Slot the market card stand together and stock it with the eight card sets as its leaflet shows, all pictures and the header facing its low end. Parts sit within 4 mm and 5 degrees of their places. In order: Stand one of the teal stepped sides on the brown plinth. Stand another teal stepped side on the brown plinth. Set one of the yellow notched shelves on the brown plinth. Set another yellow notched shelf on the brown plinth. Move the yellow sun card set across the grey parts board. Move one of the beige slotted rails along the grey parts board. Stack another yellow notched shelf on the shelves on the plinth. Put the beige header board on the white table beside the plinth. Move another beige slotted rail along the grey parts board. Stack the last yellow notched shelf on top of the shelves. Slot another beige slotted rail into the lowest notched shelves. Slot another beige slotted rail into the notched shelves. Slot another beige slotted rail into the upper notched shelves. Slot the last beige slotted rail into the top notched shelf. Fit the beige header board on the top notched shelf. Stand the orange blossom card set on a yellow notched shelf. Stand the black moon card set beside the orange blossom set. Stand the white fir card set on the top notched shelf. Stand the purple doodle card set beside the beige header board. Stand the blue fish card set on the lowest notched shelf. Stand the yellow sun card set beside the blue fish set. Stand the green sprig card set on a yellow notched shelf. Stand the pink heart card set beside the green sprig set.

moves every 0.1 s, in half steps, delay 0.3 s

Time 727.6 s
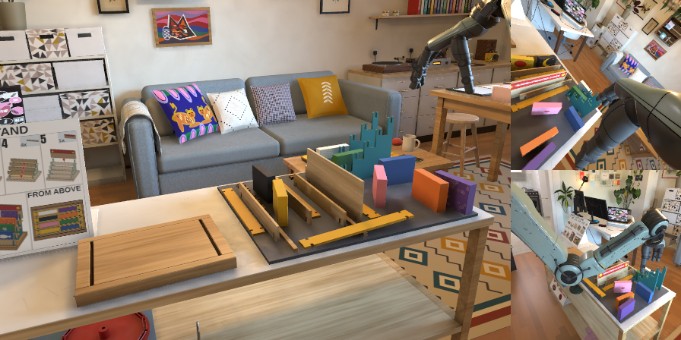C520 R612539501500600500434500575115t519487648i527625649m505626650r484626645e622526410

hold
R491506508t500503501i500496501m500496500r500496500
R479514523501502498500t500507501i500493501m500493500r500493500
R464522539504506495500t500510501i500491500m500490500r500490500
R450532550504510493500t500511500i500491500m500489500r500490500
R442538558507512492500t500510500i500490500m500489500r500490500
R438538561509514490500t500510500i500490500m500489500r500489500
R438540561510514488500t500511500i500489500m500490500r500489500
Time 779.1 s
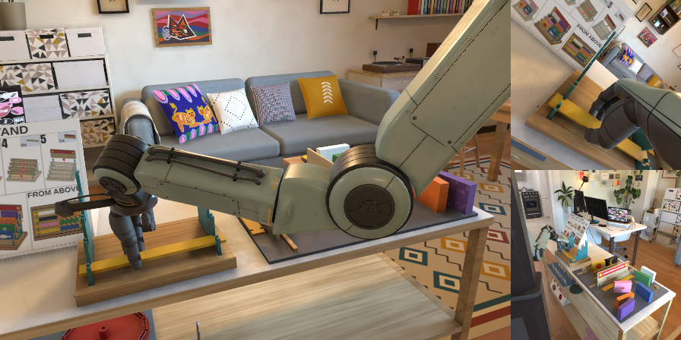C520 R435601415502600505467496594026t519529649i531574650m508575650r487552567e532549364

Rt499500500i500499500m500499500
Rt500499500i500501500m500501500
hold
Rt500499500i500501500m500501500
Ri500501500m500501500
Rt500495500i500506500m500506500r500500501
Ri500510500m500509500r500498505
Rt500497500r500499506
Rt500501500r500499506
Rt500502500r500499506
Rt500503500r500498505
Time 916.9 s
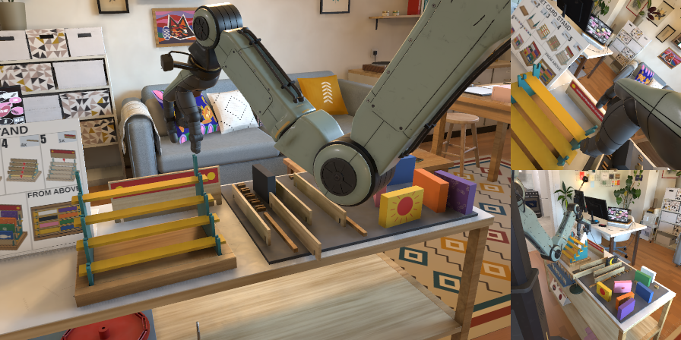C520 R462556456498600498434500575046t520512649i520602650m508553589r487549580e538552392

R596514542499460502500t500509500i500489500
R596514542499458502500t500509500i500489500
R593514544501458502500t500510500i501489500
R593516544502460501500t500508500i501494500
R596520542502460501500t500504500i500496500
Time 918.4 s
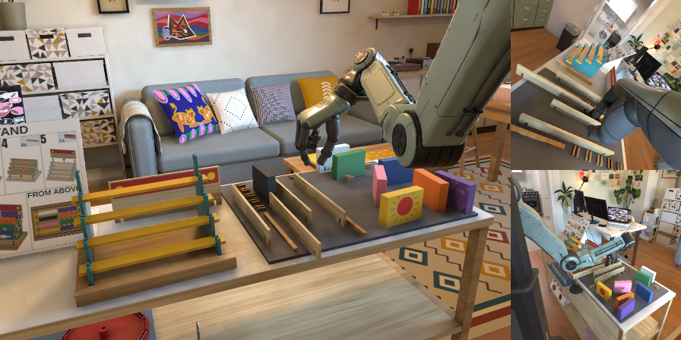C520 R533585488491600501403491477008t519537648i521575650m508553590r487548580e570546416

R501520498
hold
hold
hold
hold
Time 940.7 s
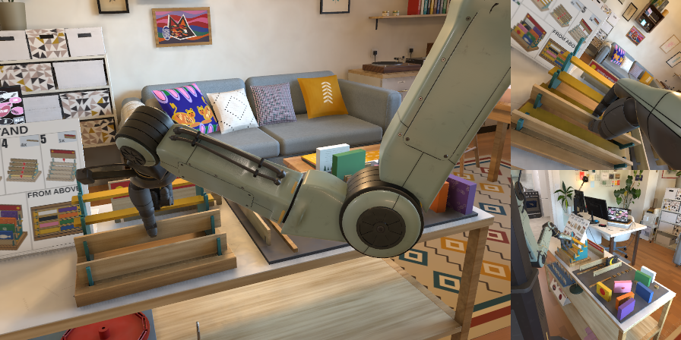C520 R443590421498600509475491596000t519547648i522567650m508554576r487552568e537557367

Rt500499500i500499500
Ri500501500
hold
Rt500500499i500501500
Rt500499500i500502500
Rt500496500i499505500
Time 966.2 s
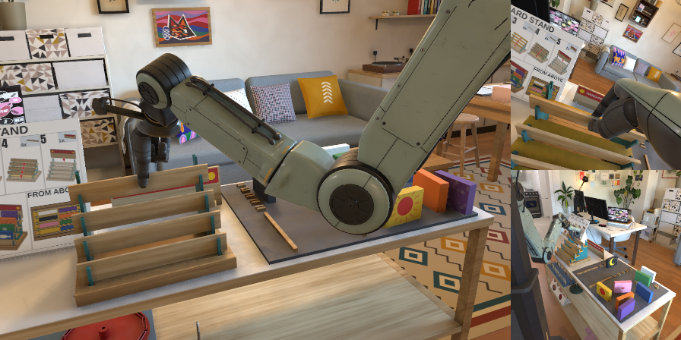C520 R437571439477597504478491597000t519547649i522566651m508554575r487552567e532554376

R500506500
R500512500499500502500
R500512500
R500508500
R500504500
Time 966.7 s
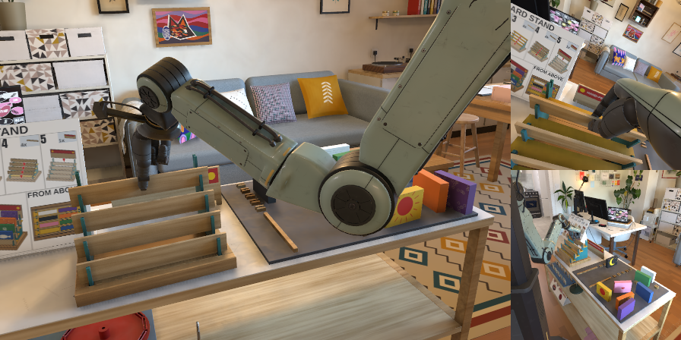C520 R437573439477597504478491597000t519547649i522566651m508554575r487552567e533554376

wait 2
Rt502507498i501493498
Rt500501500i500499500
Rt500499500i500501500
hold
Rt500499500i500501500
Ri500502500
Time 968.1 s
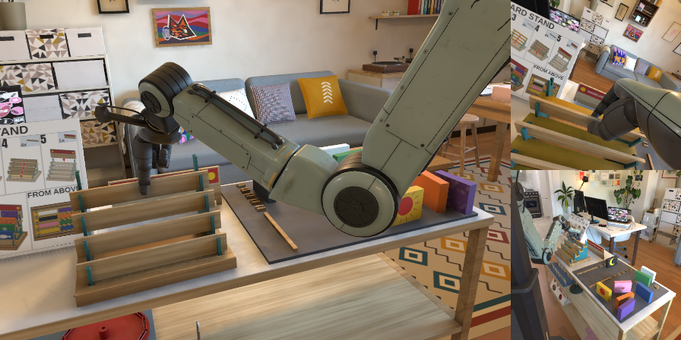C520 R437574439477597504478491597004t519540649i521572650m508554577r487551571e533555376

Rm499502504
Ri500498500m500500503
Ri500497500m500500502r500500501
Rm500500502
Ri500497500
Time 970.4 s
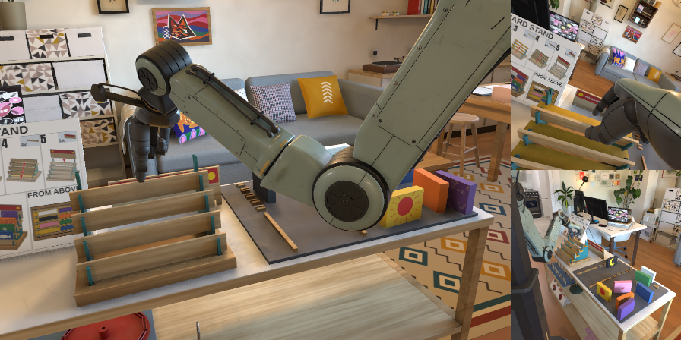C520 R437565439477597503478491597037t519520652i521596653m507557616r487549580e530553377

Rm501519500
hold
R499498502t500502501i501498501m500497500
R499484512501498498500t500507501i500493501m500491500
R500470527501498496500t500510501i500490501m500488500
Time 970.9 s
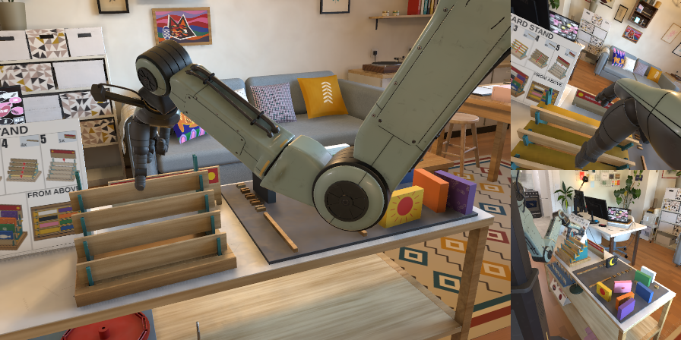C520 R437565439477597503478491597115t519487648i530625649m508625650r487549580e530553377

R499476554500498494500t500511501i500490500m500489500
R497490580499496489500i500490499m500489500
R497506595500494487500t500506500i500490499m500489500
R499516598500494487500i500490500m500489500
R500524594500494485500t500502498i500490500m500489500
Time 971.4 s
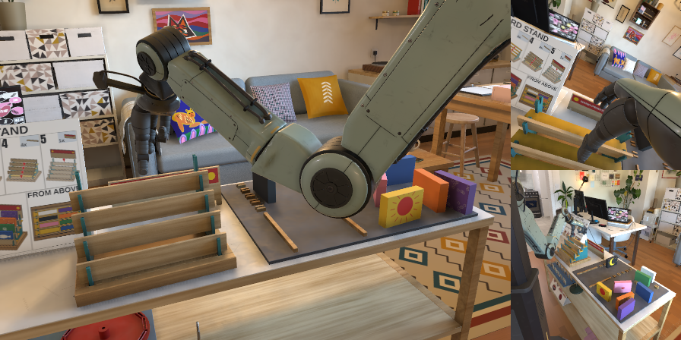C520 R437561448481598503476492597094t519498649i531613650m508610650r487549580e526550381

R499528591500492485500t500505499i500490500m500489500
R498536585500494487500t500508500i500489500m500489500
R499542575501496490500t500510500i500489500m500489500
R501546554502496494500t500511500i500489500m501490500
R501544534501496496500t500511500i500489500m501490500
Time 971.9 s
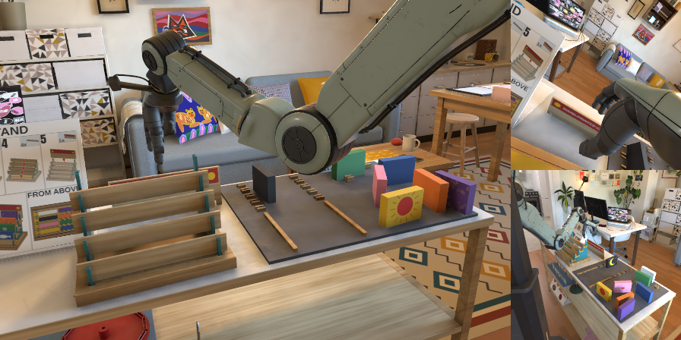C520 R437568476496600500469499595066t520507649i531594650m508591650r487549580e518538399

R499540516t500511500i500489500m500495500
R499534504t500511500i500495500m500495500
R500522500t500511500i500496500
Rt500511500i500498500
Rt500501500m500498500
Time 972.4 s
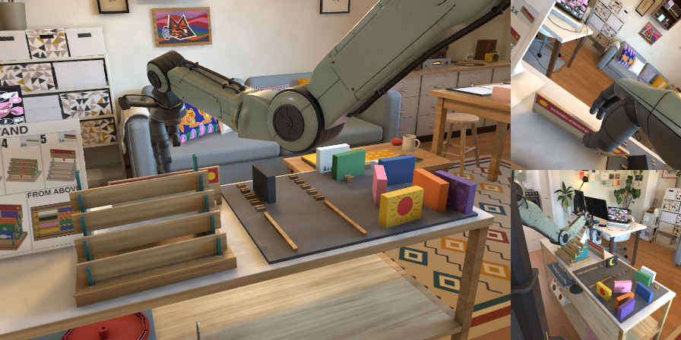C520 R437580485500600500466500594035t520524649i531578650m508578650r487549580e517534404

Rt500504499i500496499m500496499r500500498
Rt500502500i500499500m499500500r500499500
Rt500501500m500501500
Rt500505499i500499500m500499499r500500499
Rt500501500i500501500m500501500r500500501
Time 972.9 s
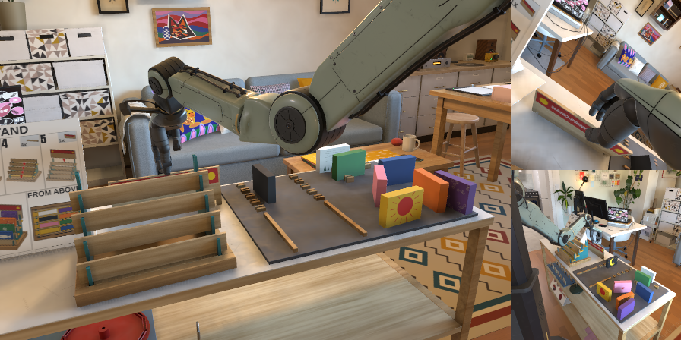C520 R437580485500600500466500594022t520533648i531574649m508574650r487549579e517534404

Rt500501500i500501500m500501500r500500501
Rt500503500i500499500m500499500r500500499
Rt500508498i500496499m500496499r500500496
Rt500507499m500497499
Rt500498501i500502501m500502501r500500502
Ri500504501
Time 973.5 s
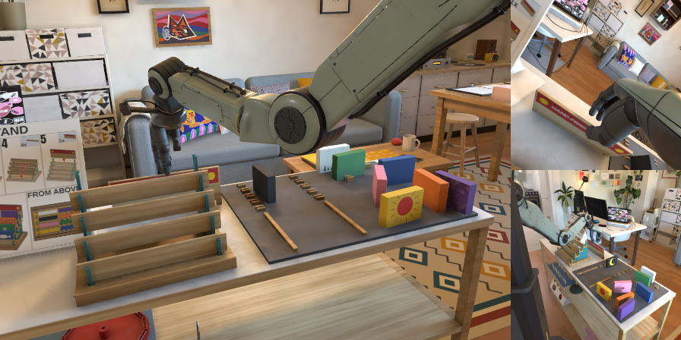C520 R437581485500600500466500594018t520537648i531574650m508575649r487548579e517534404

Rm500503501
hold
hold
R501520498
R499540498
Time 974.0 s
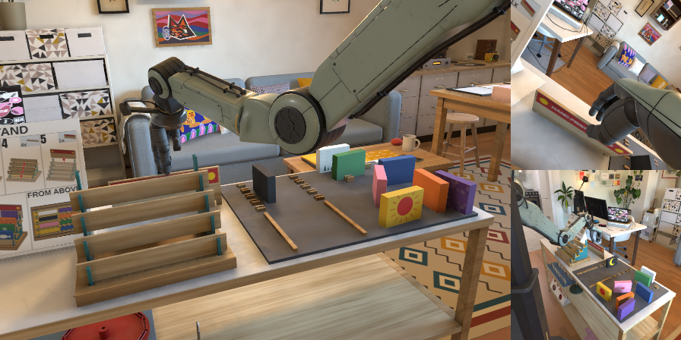C520 R437581485500600500466500594020t520537649i531576650m508576650r487548580e517534404

R498540499
R500528500
R500514500
hold
R500498500
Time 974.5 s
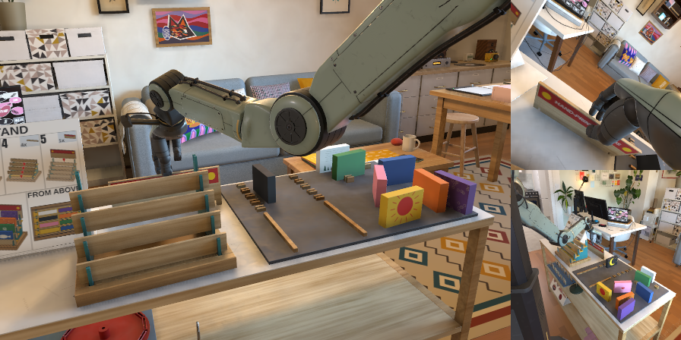C520 R437588485500600500466500594020t520537649i531576650m508576650r487548580e517535403

Rt500503500i500498500m500498500
Rt500506500i500495500m500495500
Ri500495500m500495500
Rt500505500i500494500m500495500
Rt500505500i500494500m500495500
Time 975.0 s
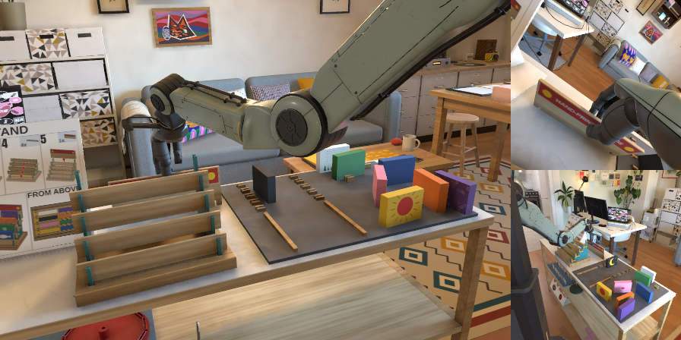C520 R437589485500600500466500594015t520539649i531574650m508574650r487548580e517535403

Ri500494500m500495500
Rt500505500i500494500m500494500
Rt500501499i500498499m500499499
Rt501510497i499495498m500497498r500500499
Rt502519493i498492496m499493496r500500496
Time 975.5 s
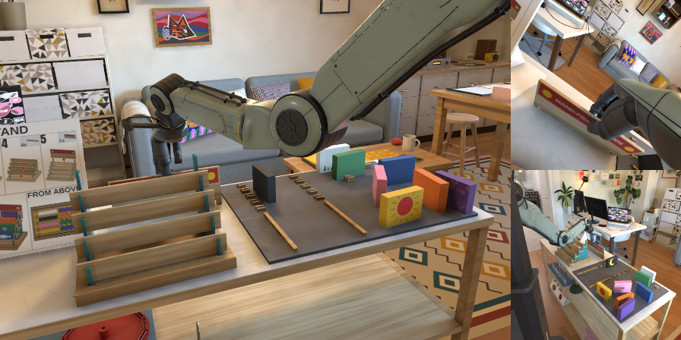C520 R437589485500600500466500594003t520544649i531566651m508567651r487548580e517535403

Rt502524491i497489496m499490495
Ri497488495r500500496
Rm499490495r500500497
Rr500500497
Rr500501497
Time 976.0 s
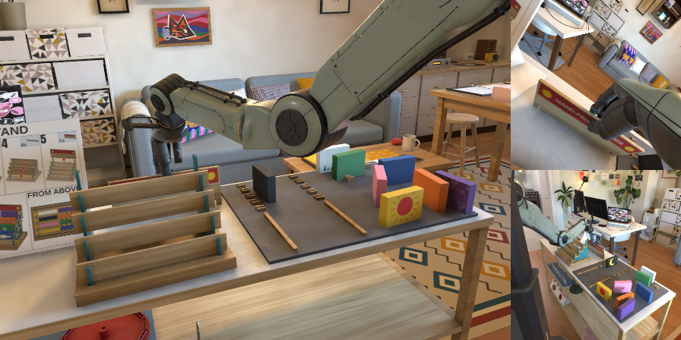C520 R437589485500600500466500594000t520546649i531566650m508566650r487548576e518535403

R500498500r500501497
R500488500
R500478500r500501497
R500466500
R500456500
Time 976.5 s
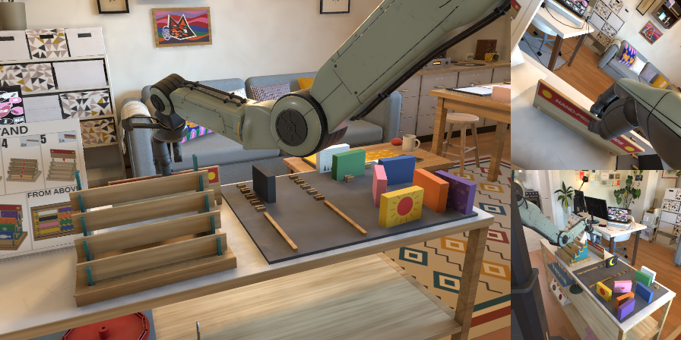C520 R437589485500600500466500594000t519546649i531565650m508566650r487549571e518535403

R500458500r500501498
R500468500
R500482500
hold
hold
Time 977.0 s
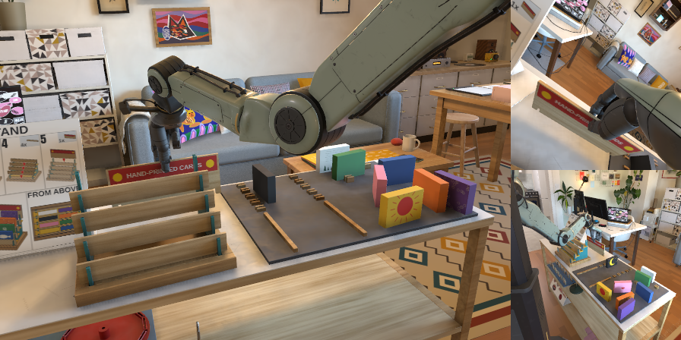C520 R437578485500600500466500594000t519546649i530565650m508566650r487551567e517534404

hold
R501476496
R500452494
R496428484
R496416472
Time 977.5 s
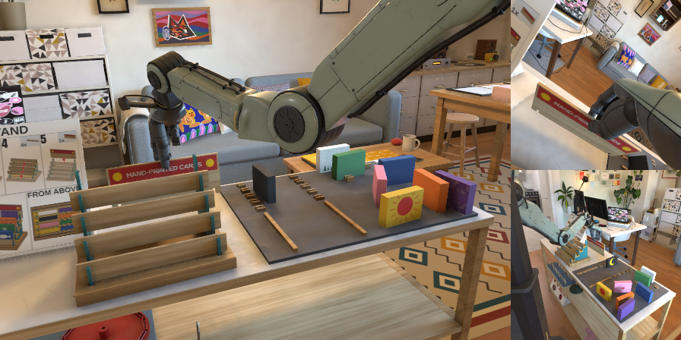C520 R437576485500600500466500594000t519546649i530565650m508566650r487551567e517534404

R495412459
R494414448502500499500
R491418439502498499500
R490422433500498500500
R490428428
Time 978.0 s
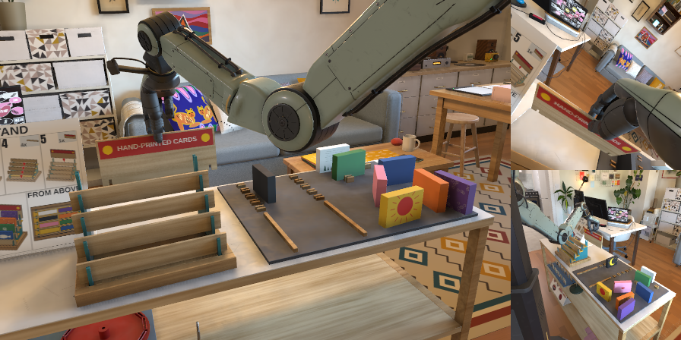C520 R436554476499600502466498594000t519546649i530565650m508566650r487551567e513533402

R490434426
R490444428501500498500
R490458435
R492484448
R494506463
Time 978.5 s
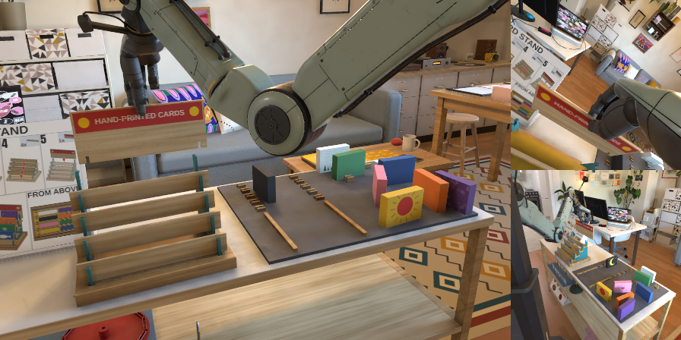C520 R433535457499600503466497594000t519546649i530565650m508566650r487551567e507532395

R499522481
R500526494500498500500
R501518498
hold
hold
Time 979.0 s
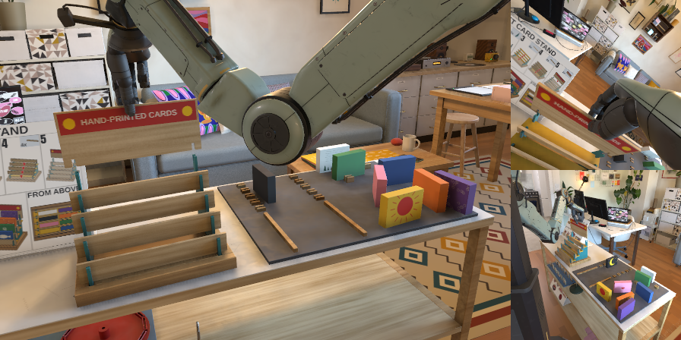C520 R432537448499600503465497594000t519546649i530565650m508566650r487551567e507534390

hold
R499500502
R498502501500502500500
R498506499
R500510500
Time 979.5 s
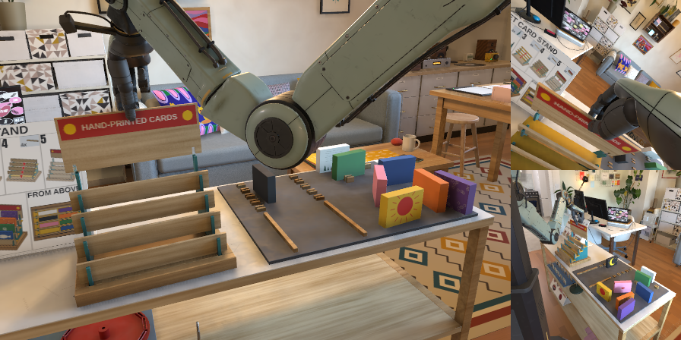C520 R432538448499600503465497594000t519546649i530565650m508566650r487551567e508534389

R502514501
R502514501
R502514501
R502512501
R502510499
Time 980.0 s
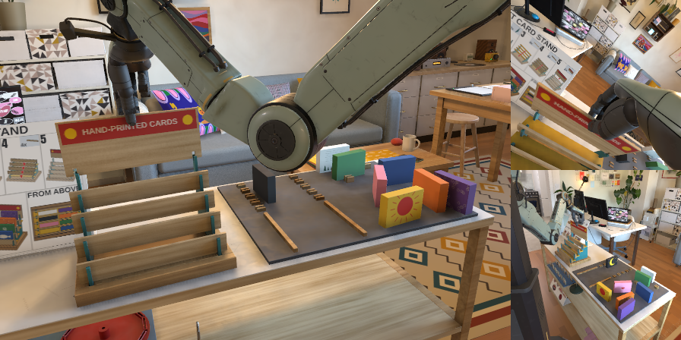C520 R432541448499600503466497594000t519546649i530565650m508566650r487551567e509536389

R502506499
R502506501
R500506500
R500504500
hold
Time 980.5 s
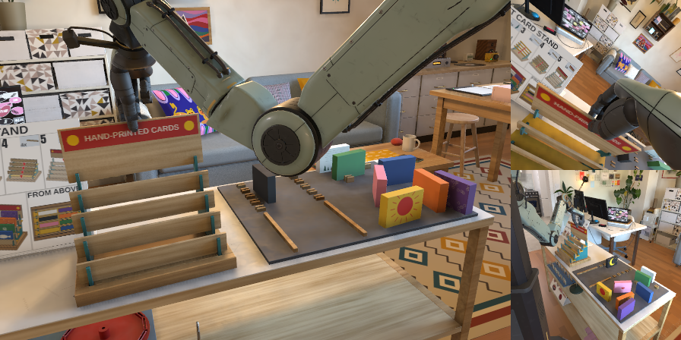C520 R432544448499600503466497594000t519546649i530565650m508566650r487551567e510537388

hold
R500504500
R501510498
R501512498
R500510500
R500506500
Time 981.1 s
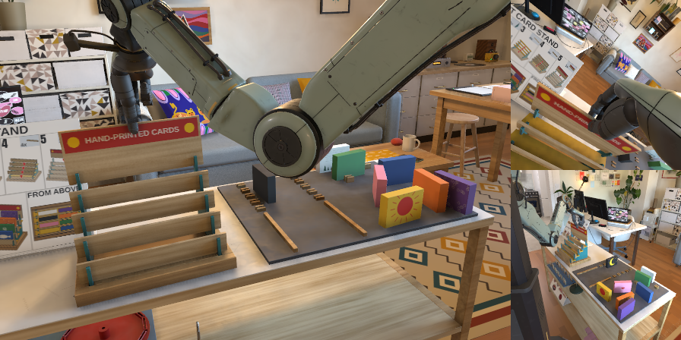C520 R432545448499600503466497594000t519546649i530565650m508566650r487551567e511538388

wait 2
R500502500t502512496i499494498m500495498
Rt500499500i500499500m500499500
Ri500501500m500501500
hold
Rt500500499i500501500m500501500
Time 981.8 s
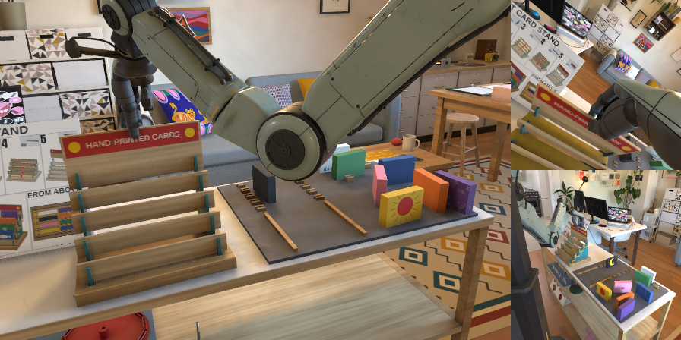C520 R432547448499600503466497594001t519546649i531565650m508566650r487551567e512538388

Ri500501500m500501500
Rt500496500i500506500m500505500r500500501
Rt500493500i500508500m500508500r500498506
Rm500506500r500497508
Rt500497500i500503500r500498508
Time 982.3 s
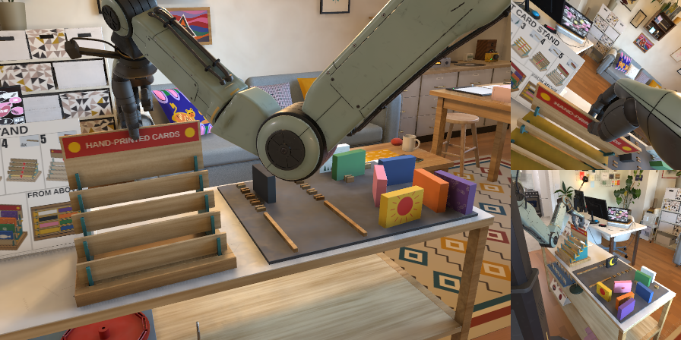C520 R432547448499600503466497594005t519543648i531567650m508568650r487551567e512538388

Rr500500506
Rr500500504
R500490500r500500503
R500474500
R500462500
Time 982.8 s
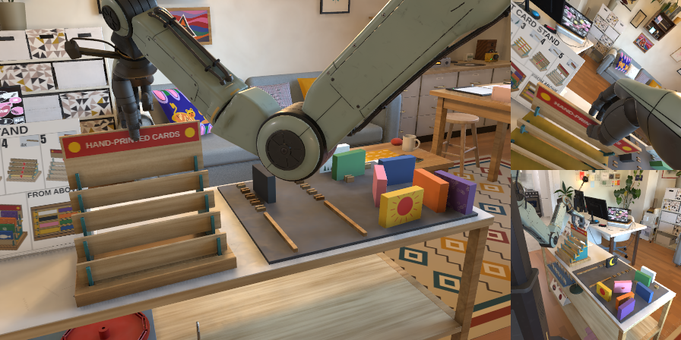C520 R432547448499600503466497594018t519537648i531575650m508575650r487548577e512538388

R500460500
R500470500
hold
hold
R500500500
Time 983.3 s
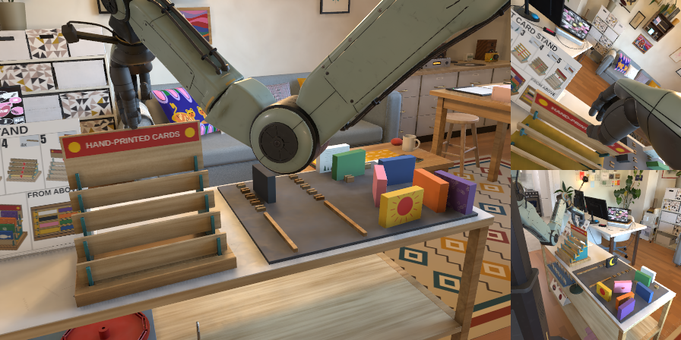C520 R432539448499600503466496594018t519537648i531575650m508575650r487548580e508535389

hold
Rt500499501i500503501m500499499
Rt500489502i499515503m499491493
Rt500472503i496531503m499478472
Rt501458500i493540499m500478452
Rt501465497i490534495m501490454
Rt500476496i493519495m501499474
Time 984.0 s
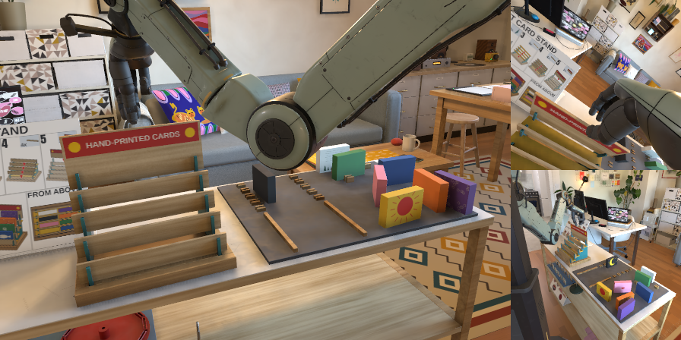C520 R432539448499600503466497594026t519531650i530585653m507569645r487548580e508535389

Rm501500491
Rt500495499i499502499m500500495
Rm500501496
hold
hold
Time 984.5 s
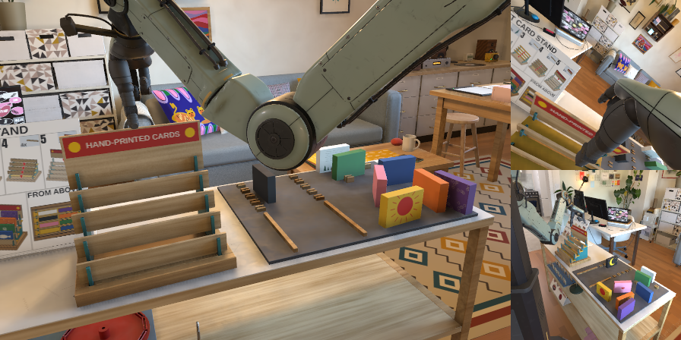C520 R432539448499600503466497594081t519488648i520624649m508551593r487548580e508535389

R524504505
R551510511
R577514516
R594518519500502500500
R603520519
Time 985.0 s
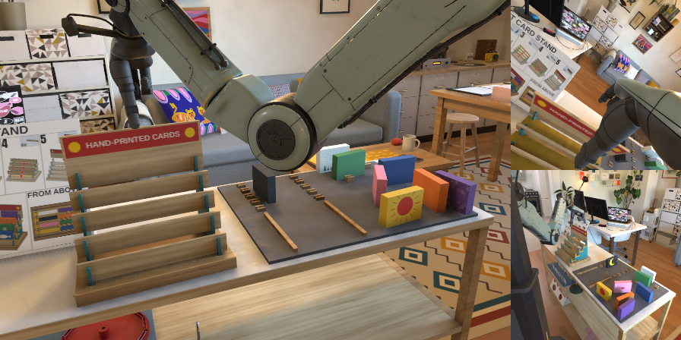C520 R436539449499600503466497594082t520487648i520625648m508553590r487548580e512538390

R602520521498502499500
R602520521
R604522522499502498500
R604522522
R605520520499502498500
